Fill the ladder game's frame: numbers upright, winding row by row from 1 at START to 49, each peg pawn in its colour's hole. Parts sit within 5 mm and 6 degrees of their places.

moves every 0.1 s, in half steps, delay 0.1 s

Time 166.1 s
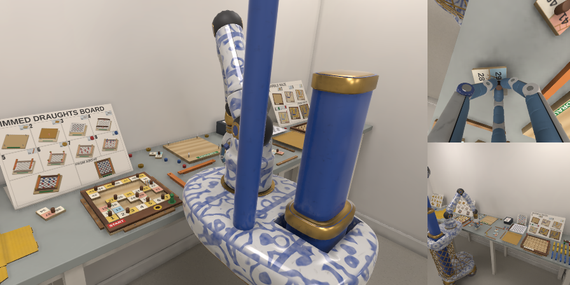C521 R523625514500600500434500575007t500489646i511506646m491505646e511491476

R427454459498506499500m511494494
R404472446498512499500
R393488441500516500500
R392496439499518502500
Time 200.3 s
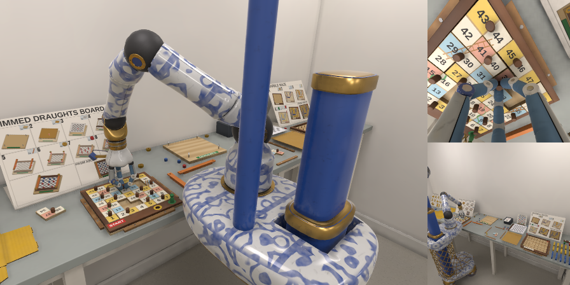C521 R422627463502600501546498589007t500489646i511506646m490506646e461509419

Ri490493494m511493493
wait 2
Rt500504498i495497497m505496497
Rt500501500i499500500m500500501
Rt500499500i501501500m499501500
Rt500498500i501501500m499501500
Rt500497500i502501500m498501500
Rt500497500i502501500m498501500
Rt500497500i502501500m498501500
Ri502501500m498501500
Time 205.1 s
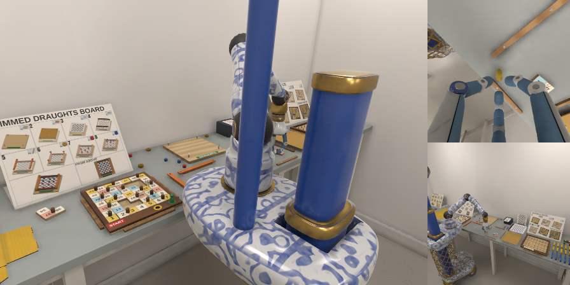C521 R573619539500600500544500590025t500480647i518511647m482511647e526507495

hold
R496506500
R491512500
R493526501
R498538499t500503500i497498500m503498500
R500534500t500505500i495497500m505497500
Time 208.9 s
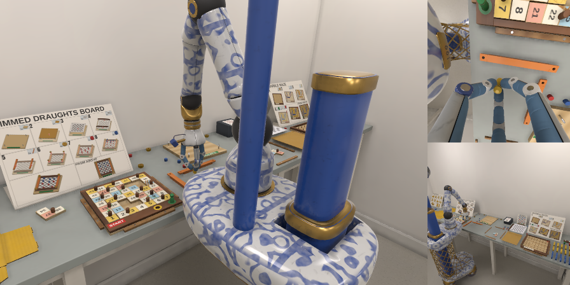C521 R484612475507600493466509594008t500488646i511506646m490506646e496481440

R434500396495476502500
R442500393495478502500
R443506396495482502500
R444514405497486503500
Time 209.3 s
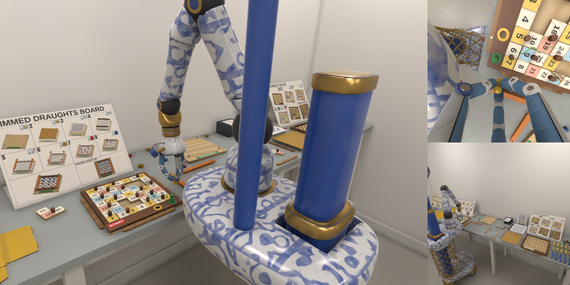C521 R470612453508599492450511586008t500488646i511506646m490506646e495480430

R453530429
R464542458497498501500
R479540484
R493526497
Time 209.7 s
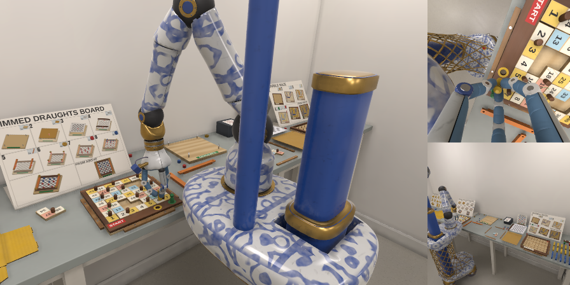C521 R460618437508599491445512582008t500488646i511506646m490506646e488484424

R499512502
R499506502
hold
hold
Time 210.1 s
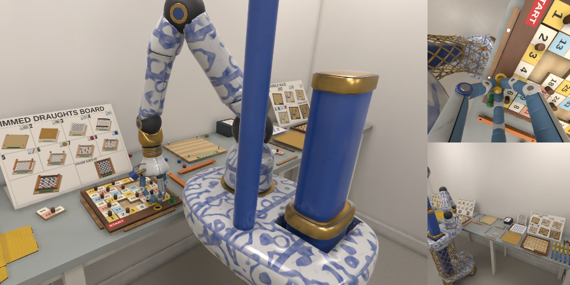C521 R459622436508599491445512582008t500488646i511506646m490506646e484486425

hold
hold
hold
R500502500496500500500
R500506500493500501500
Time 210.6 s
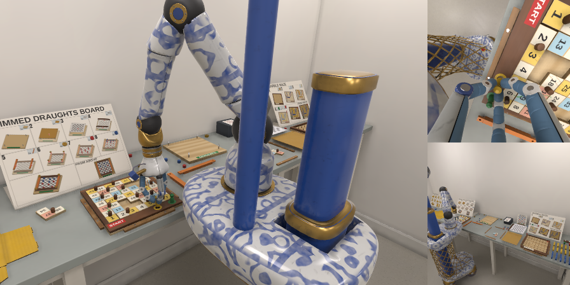C521 R459622436508599490445512582008t500488646i511506646m490506646e484486425

R499508502496500500500
R500506500
R502506501
R502506501
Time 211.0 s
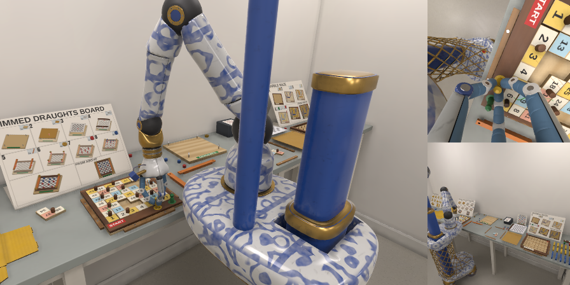C521 R459624436508599487445515582008t500488646i511506646m490506646e482487427

R500508500
R500508500
R500506500
R500504500
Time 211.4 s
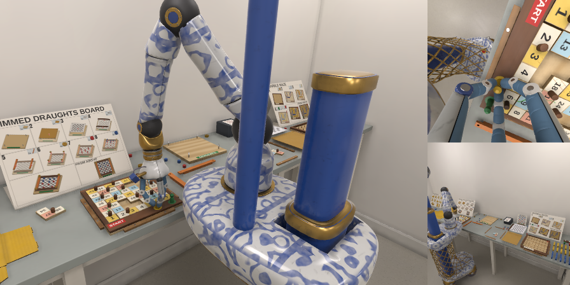C521 R459625436508599487445515582008t500488646i511506646m490506646e481488428

hold
R500502500
Rm514493492
hold
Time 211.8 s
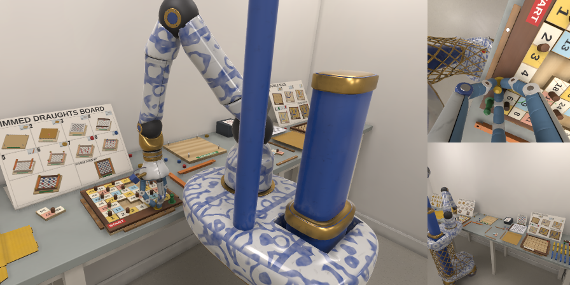C521 R459626436508599487445515582008t500488646i511506646m490506646e480488428

hold
Rt500505498i492496496m507496496
Rt500499500i499500500m500499500
Ri501500500m499500500
Rt500498500i501501500m499501500
Rt500498500i502501500m499501500
Rt500497500i502501500m498501500
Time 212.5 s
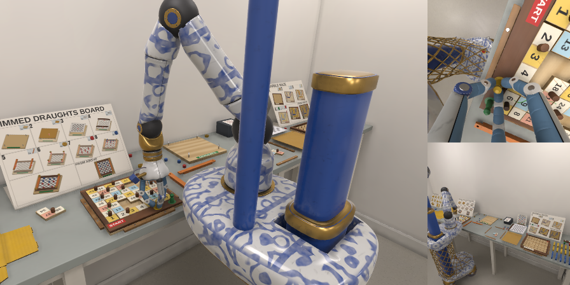C521 R459626436508599487445515582013t500485646i513507646m488507646e480488428

Rt500495500i505503500m494503500
hold
hold
hold
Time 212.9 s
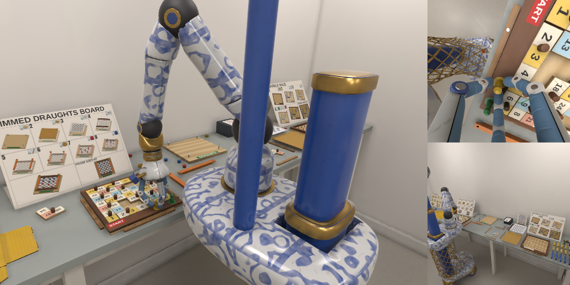C521 R459626436508599487445515582022t500481646i517509646m483509646e480489428

R500490500
R500472500
R487460499
R460458496500502500500e517488471
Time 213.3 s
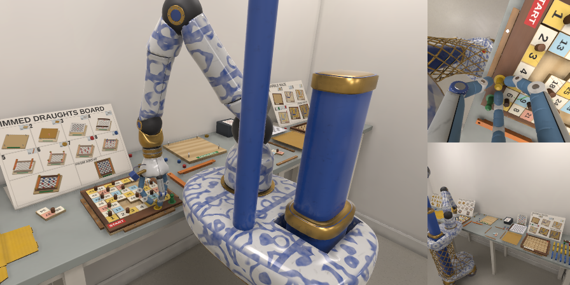C521 R458621436507599487445515582024t500480646i518510646m482510646e484486426

R425466491503508499500
R397478489506514501500
R380488488508518501500
R377496487507520503500
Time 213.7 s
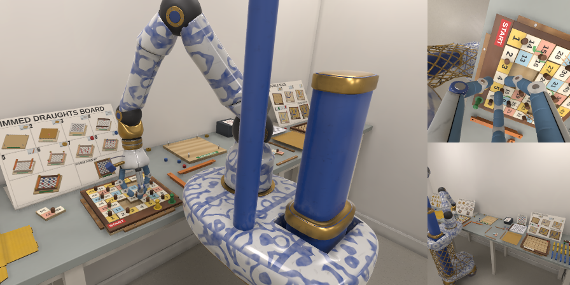C521 R441616434507599490451512586024t500480646i518510646m482510646e482487421

R378500485507522503500
R377500487508522506500
R375500486508522506500
R377500487508522506500
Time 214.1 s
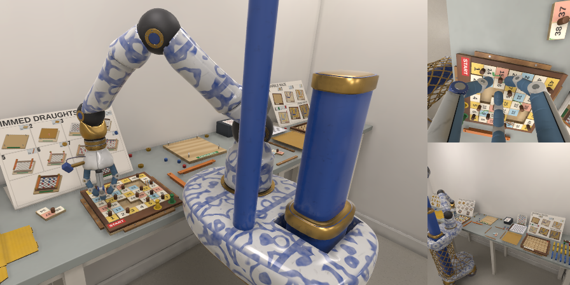C521 R412615430504600495467505594024t500480646i518510646m482510646e468501412

R377502487506520505500
R380504488506518505500
R391508489504512506500
R410512491502506505500
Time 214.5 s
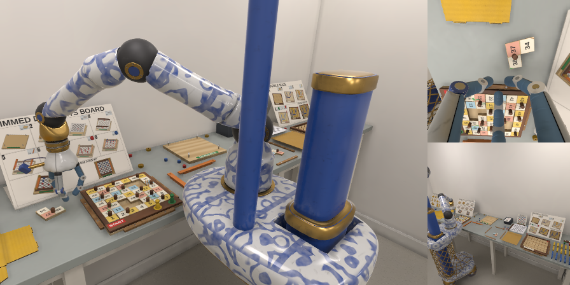C521 R389616427502600500479500598024t500480646i518510646m482510646e459513410

R441516496
R472522499
R493518501
R499508502
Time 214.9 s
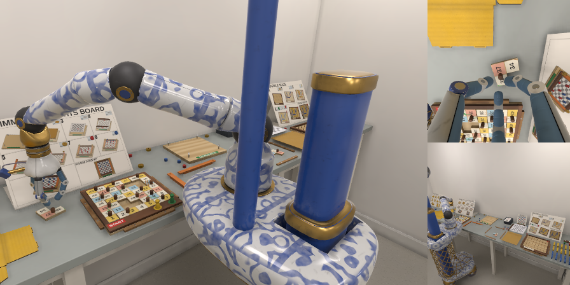C521 R379620426500600500480500598024t500480646i518510646m482510646e452526412

hold
hold
R500500500
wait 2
R502506505
R503514508
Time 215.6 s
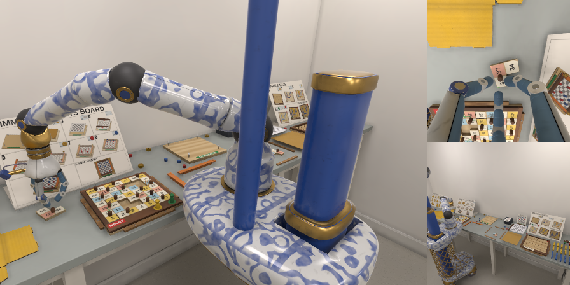C521 R378620426500600500480500598024t500480646i518510646m482510646e452526412

R501528507
R499536502t500502500i498499500m502499500e491526496
R500532500t500507500i493496500m504498500
R501522498t500505500i494497500
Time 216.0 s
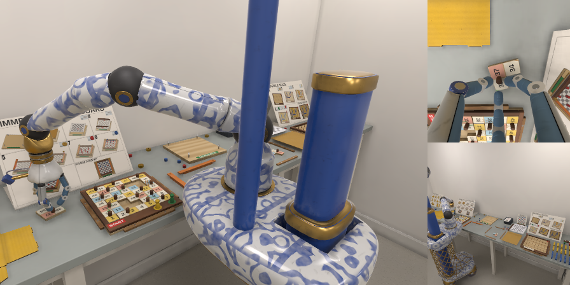C521 R379625427500600500480500598024t500480646i517510646m482510646e451529412

R500512500t500504500i496498500m504498500
Rt500504500i496498500m504498500
Rm504498500
R502498501t500501500i497499499m503499499
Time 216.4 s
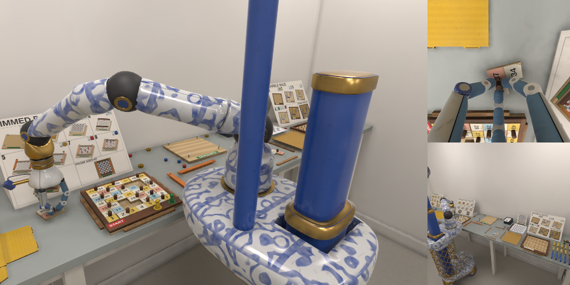C521 R378629427500600500480500598012t500486646i512507646m487508647e451531412

Rt500507496i489494494m511494494
Rt500512493i483490489m517490489
Ri485491491m515491491
Rt500510495i486492491
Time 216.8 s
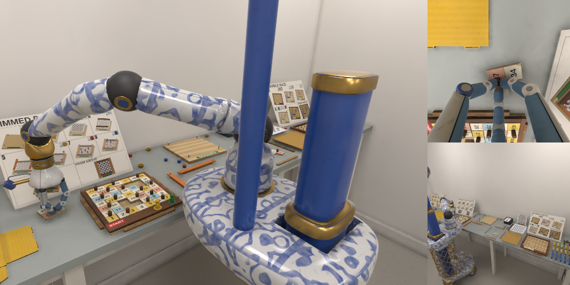C521 R379629427500600500480500598007t500489645i509505646m489506646e451531412

R500496500i486492491
R500480500
R504460502500498500500t500511494m515492491
R518446514500482500500
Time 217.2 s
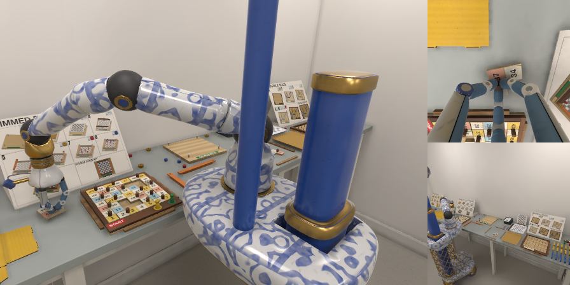C521 R379627427500600500480500598006t500489645i509505646m489506646e451530412

R533440530500464500500i485491490
R544454539501444498500
R548474541501428498500
R543488541501422498500
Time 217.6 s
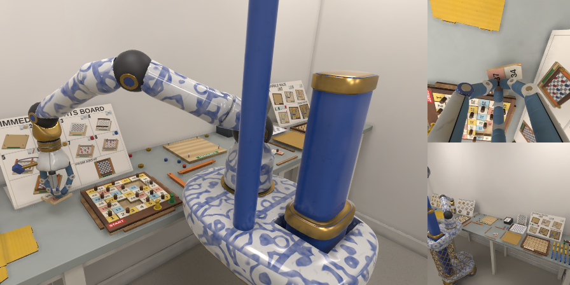C521 R385616433499600500456500590006t500489645i509505646m489506646e456518414

R543492541499420497500t500512494m516491490
R542496538499422497500
R543498537501420498500
R543500537501420498500e519472530
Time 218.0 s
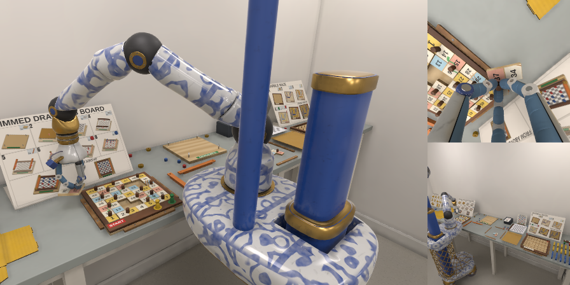C521 R395614442500600500410500545006t500489645i509505646m489506646e461507424

R542500538500420500500e520474533
R542500538500422500500
R543498537501420498500t500511494m515491491
R543498537499422497500
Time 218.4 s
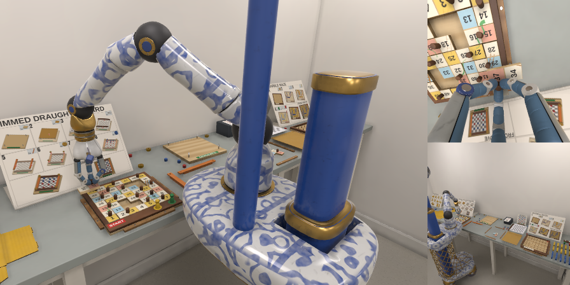C521 R403614450499600500400499494006t500489645i509505646m489506646e465503430

R542500538499420497500
R542500538501420498500
R542500538500420500500
R543502537498422499500
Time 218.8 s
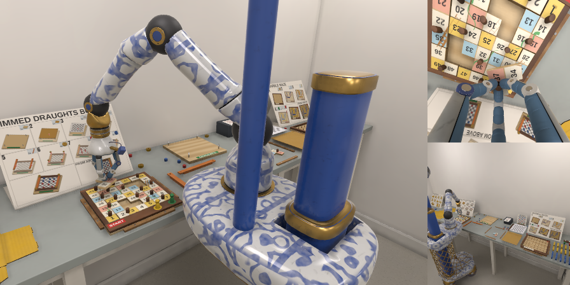C521 R411614458500600500421500439006t500489645i509505646m489506646e470498439

R542502538499422497500
R548504541501424498500
R550508544500428500500e527488538
R549520543500448500500e518496534
